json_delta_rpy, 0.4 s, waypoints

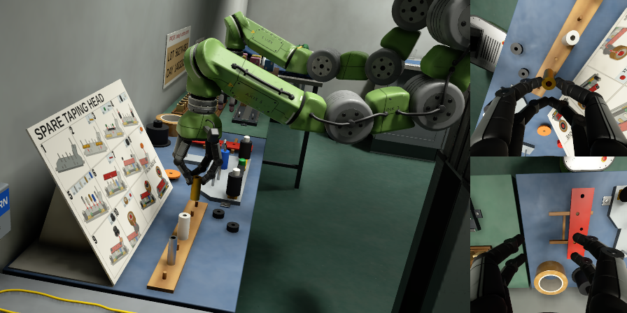R 571 -351 129, -1 0 -100, 0 100 0, 77, tips 18 -46 147, 18 47 147, -18 46 147, -18 -46 147. L 565 239 109, 1 0 -100, 88 47 1, 14, tips 19 15 146, 18 -15 146, -18 -5 146, -18 6 145. Base. Camera 415 1180 525, 7 -93 -35, -98 -12 13

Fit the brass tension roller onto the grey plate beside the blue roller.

{"right": {"position": {"x": 0.1, "y": -0.7, "z": -0.4}, "thumb": {"thumb_x": 0.0, "thumb_y": -0.1, "thumb_z": 0.0}, "index": {"index_x": 0.0, "index_y": 0.1, "index_z": -0.1}, "middle": {"middle_x": 0.0, "middle_y": 0.3, "middle_z": 0.0}, "ring": {"ring_x": 0.0, "ring_y": 0.1, "ring_z": 0.4}}, "left": {"position": {"x": 0.2, "y": -76.4, "z": 26.0}, "rotation": {"roll": -0.2, "pitch": 0.6, "yaw": 32.2}, "grip": 0.00, "thumb": {"thumb_x": 0.0, "thumb_y": -11.1, "thumb_z": -4.5}, "index": {"index_x": 0.0, "index_y": 16.7, "index_z": -6.9}, "middle": {"middle_x": 0.0, "middle_y": 13.7, "middle_z": -7.2}, "ring": {"ring_x": 0.0, "ring_y": -13.9, "ring_z": -7.0}}, "base": {"forward": -0.1, "left": -0.1, "turn_left": 0.0}}
